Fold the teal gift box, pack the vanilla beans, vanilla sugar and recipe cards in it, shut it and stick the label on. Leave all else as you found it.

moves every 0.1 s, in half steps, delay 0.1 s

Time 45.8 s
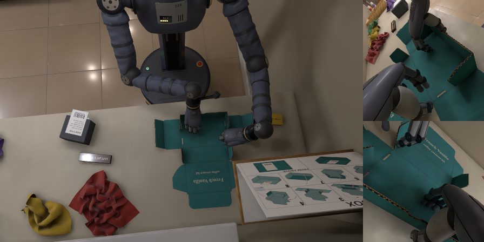C576 R524814329500599511506511401055t515512625i521581626m504583625r487582622l473585610e449785375 L562802307506600494600494500024t515473624i524434626m506433625r490460566l479461559e589768381

Rt500501499 L506526443501498501500t500496500i500506500m500505500
L506528437t500496500i500506500m500505500
L503522449i500506500m500505500
R500516500 L500512470t500496500i500506500m500505500
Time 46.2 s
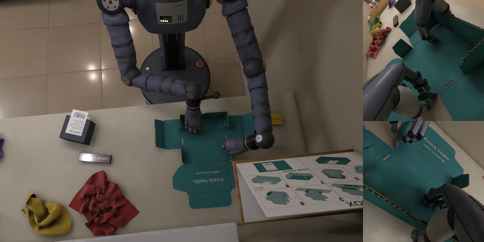C576 R524814329500599511506511401054t515512624i521581625m504582625r487582622l473585610e449785375 L563807296505600496600495501011t515467624i524442626m506440625r490460566l479461559e582759372

Lt500496500i500507499m500505500
Lt500496500i500506499m500505500
Rm500501501 L501504499497500500500t500496500m500505500
Ri501505500 L500502503487500499500t500495499i499503499m500502499
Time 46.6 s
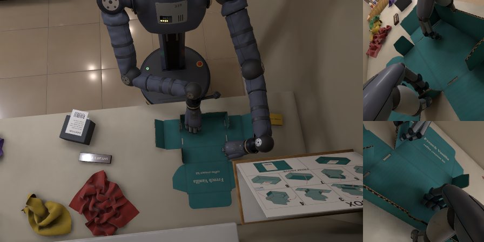C576 R524814329500599511506511401055t515512624i521581625m504582625r487582622l473585610e449785375 L563807295505600494600495501002t515464625i524448626m506446626r490460566l479461559e581759371

L499498510474500498500t502482493i497508496m499507495r500500498l500500498
L502498518467500497500t503471486i496514493m499512492r500500497
L502496521464500497500t505468483i496517492m499513492l501500497
L501498523463500499500t505469484i496518492r500500497
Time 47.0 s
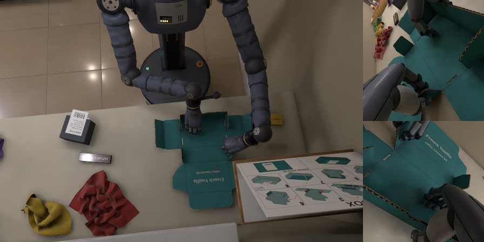C576 R524814329500599511506511401055t515512624i522581625m504582625r487582622l473585610e449785375 L563807298508596473600493502000t515461623i523448625m507449623r490460564l479461557e589771384

Rt500501501i500506501 L498498523460500499500m498513493r500500497l501499498
L498500523462500497500i497519491l501499498
L500502524462500497500r500500497l500500498
Ri500507500m500503501 L500502524462500497500i496518491l500500498
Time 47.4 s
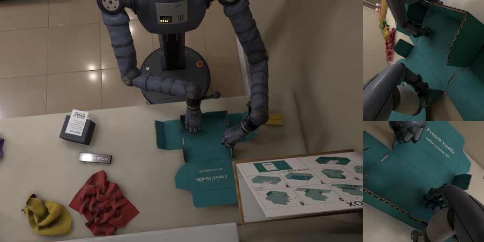C576 R524814330500599511507511401054t514511625i522580626m504581625r487582622l473585610e449785375 L563806302509584447600492505000t515461623i522448625m506449624r490460561l479460554e595781400

Ri500508500 L498504523463500496500
Ri499508500 L498508523471500496500r500499497l500499498
L497510521480498495500
Ri499509500 L500512521488498495500
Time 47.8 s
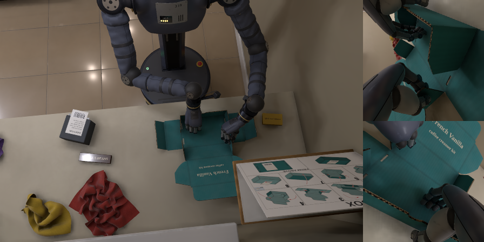C576 R524814330500599512507512401054t514512625i522581626m504581625r487582622l473585610e449785376 L562806306512570430599490508000t515461623i523448625m506449624r490459557l479460552e597786413

Rt501501500 L500516521496498496500
Ri499509500 L498520523498496496500r500499499l500499499
Rm500503501 L498526523498496496500e493514531
Rt501501499 L498530523500496497500
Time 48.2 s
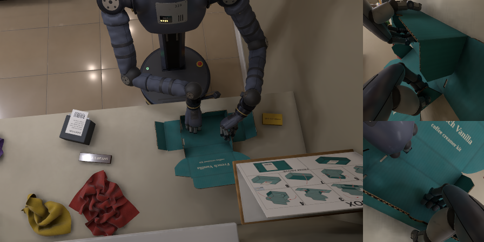C576 R524814330500599512507512401055t515512625i521582626m504582625r487582622l473585610e449785376 L562807309516565426599488511000t514461623i523448625m506450623r490458556l478459551e597788419

Ri499508500 L497536521501498496500m499511494r499499499
L498538517503498497500
Rt501501500 L499540513503498497500
L502538507t508468484m503509496r500499500
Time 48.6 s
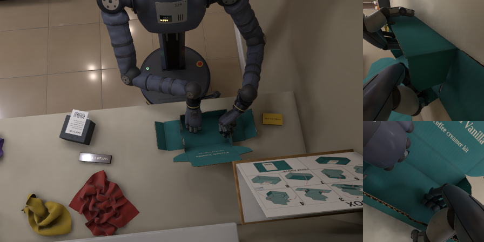C576 R524814330500599511507511401056t515512624i521583626m504583625r487582622l473585610e449785376 L561809313519562424598486513000t512462623i523448625m502451622r490458556l478458551e596790424

Ri498507500 L502536504
Ri498506500 L501532499506500500500
Rm500501501
Rt501500501i499505500 Lm497511494
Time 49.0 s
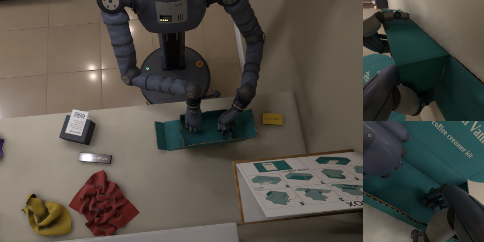C576 R524814330500599511507511401056t515512624i521584626m504583625r487582622l473585610e449785376 L561811315519562424598486513000t514462624i523448625m508450623r490457556l478458551e596790426

L504522493
Ri499504500m500500501 L505522494506498500500
Rt500502500r500497500l500498500 L508522497499492499500t508468484i496518491m502508496
Rt500507500i500498500m500498500r500496500l500495500 L511524502493488499500
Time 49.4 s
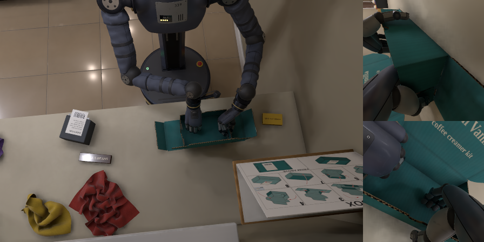C576 R524814330500599511507511401057t515511625i521583626m504583625r487582622l473584610e449785376 L562812315521561423598486516000t513461623i523449625m503450623r490457556l478458551e595791427

Rt500513499i500495500m500497500 L509524502493492499500
R496516496504500504500t501514498i500494499m500497499 L506522500496496499500m500510495
R499508499500494503500t500507499i500497500m500498500 L506522500
R499496499496488502500t500502500i500498500m500501500 Lm498512494
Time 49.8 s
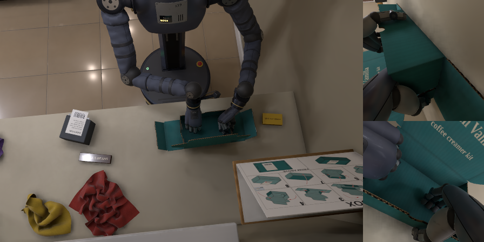C576 R524814330500599510509510401047t516518624i521581625m504580625r487579622l473580610e448785376 L562812315524557421597487520000t514462624i524449625m509449624r490457556l478458551e594792430

R500472497492490500500t499499500i500501500e488490486
R501448496492496500500t499493500i500502500m500502500r500504500l500505500 L506522500500500497500t505468484i495516493m497513493
R503430497493500499500t499492500
R497426500496498499500t500499500i500495500m500496500r500495500l500496500
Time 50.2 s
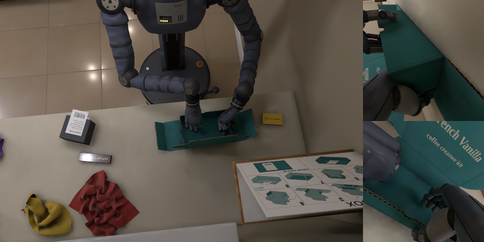C576 R524804330500600504513504401054t515513624i521582625m504582625r487581622l472584610e447782373 L563812315524557422597487520000t513462624i524449625m506449624r490457556l478458551e594792430

R469440496496484496500t500501500i500492500m500492500r500495500l500494500
R440462491495472493500t501511500i500496500m500498500
R427478488492466490500t500503500i500498500m500498500r500497500
R433488487492466490500t500504500i500495500m500495500r500495500l500497500e396496507
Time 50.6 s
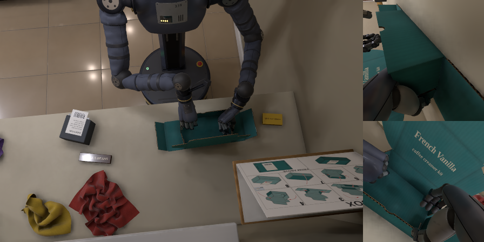C576 R513794328504600499530498405043t515519624i521576625m504577625r487576622l472578610e434782371 L562812315524557421597487520000t514462624i524449626m507449624r490457556l478458551e594792430

R441496487494466492500t500503500i500495500m500495500r500495500
R448498485494464492500t500504500i500496500m500495500l500497500 L506522500
R453500484492464490500t500504500l500497500
R454502485492466490500t500506499i500496499
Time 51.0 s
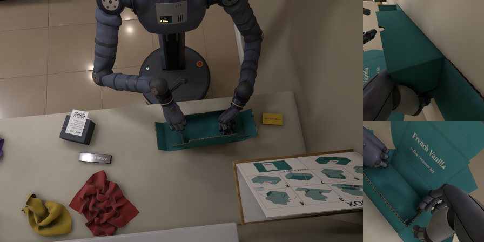C576 R502793325511599496553491416034t515521624i521571625m504571625r487571622l472574610e414779374 L563812315524557421597487520000t514462624i524449626m507449624r490457556l478458551e594792430

R457502485494466489500t501519496i500489498m500495499
R460502485494466489500t500503500i500499500m500499500
R461504483492466490500t499496501i500504501m500501500
R464506483492466490500t499490502
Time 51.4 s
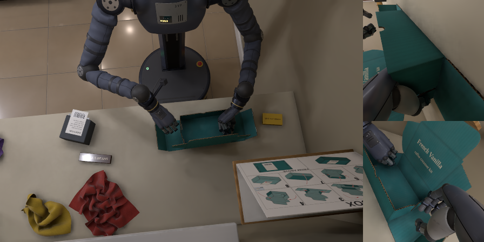C576 R493793323520598494572482433025t515529623i521567625m504569625r487571622l472573610e400775379 L563812315524557421597487520000t514462624i524449626m507449624r490457556l478458551e594792430

R467506483492466490500
R467506483492464490500
R468506484492464490500
R471508484494466489500
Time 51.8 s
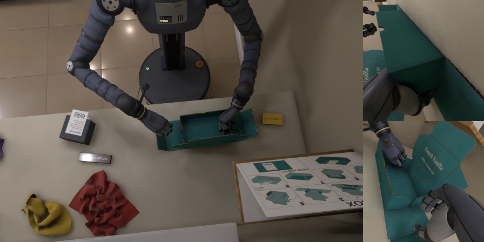C576 R486794320528596495585473455032t515523624i521570625m504571625r487571622l472573610e392770381 L563812315524557421597487520000t514462624i524449626m507449624r490457556l478458551e594792430

R472508486494466489500
R471506484492466490500
R474506484492464490500
R475508486492464490500
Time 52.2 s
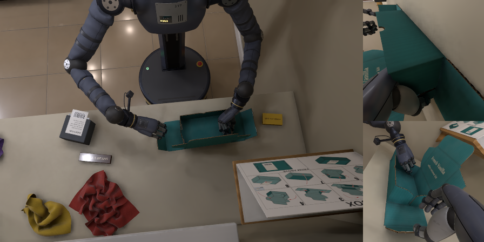C576 R480795317536593498591464479032t515523624i521570625m504571625r487571622l472573610e392770381 L563812315524557421597487520000t514462624i524449626m507449624r490457556l478458551e594792430

R477508487492464490500
R477508487491466492500
R481506488493472493500
R487506491495478493500
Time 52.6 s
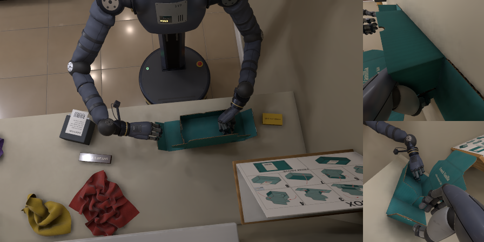C576 R475796315543590502590457503032t515523624i521570625m504571625r487571622l472573610e396770378 L563812315524557422597487520000t514462624i524449626m507449624r490457556l478458551e594792430

R494504495497486497500
hold
R503500497501500501500
hold
